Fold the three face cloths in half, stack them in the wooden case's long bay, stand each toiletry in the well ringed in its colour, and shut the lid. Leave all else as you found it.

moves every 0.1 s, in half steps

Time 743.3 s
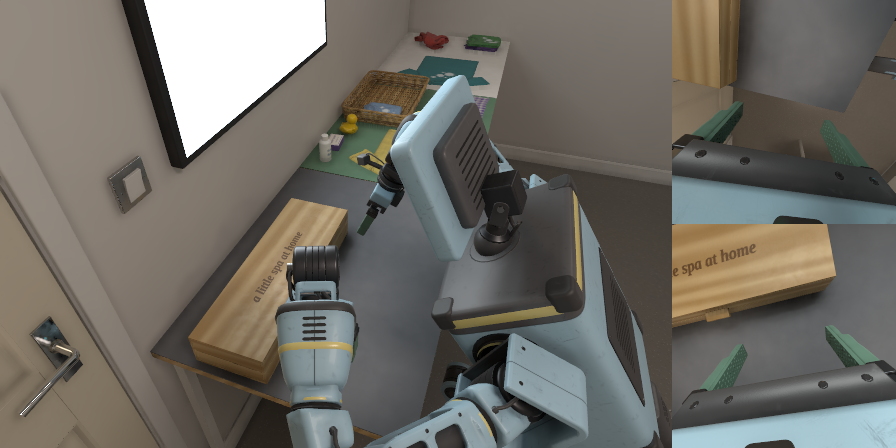C540 R516683471465593513535500594110e576642528 L489681371500600500594500465108e497653299

hold
hold
hold
hold
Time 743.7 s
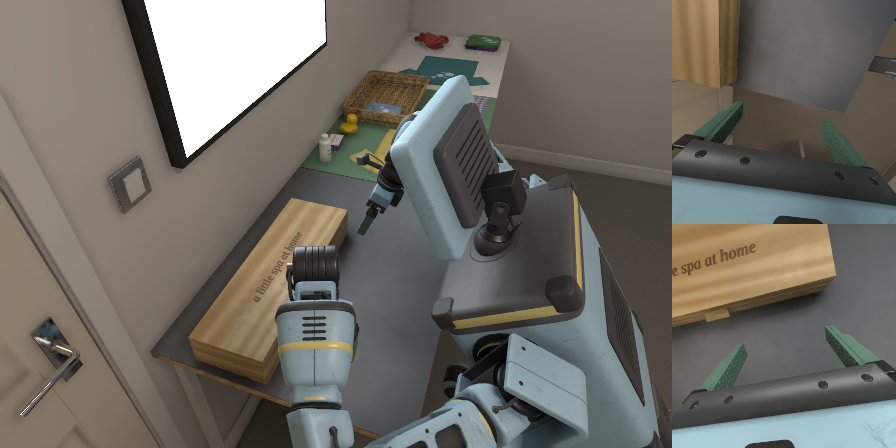C540 R516683471465593513535500594110e576642528 L489681371500600499594500465108e497653299

hold
hold
hold
hold
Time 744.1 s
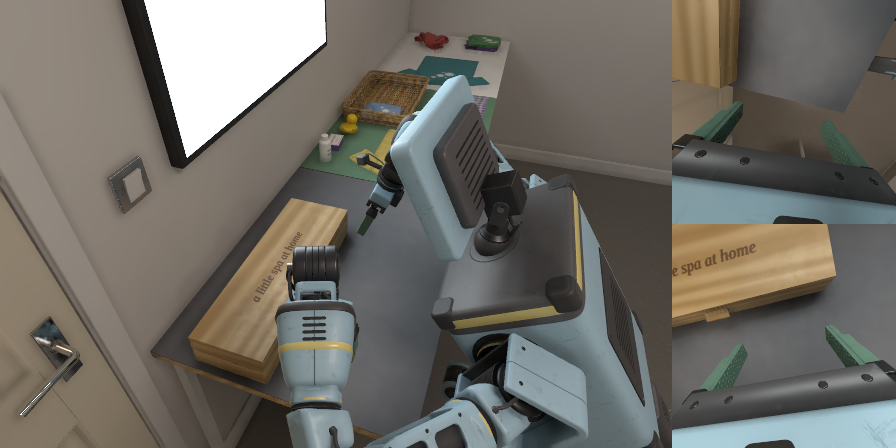C540 R516683471465593513535500594110e576642528 L489681371500600499594500465108e497653299

done
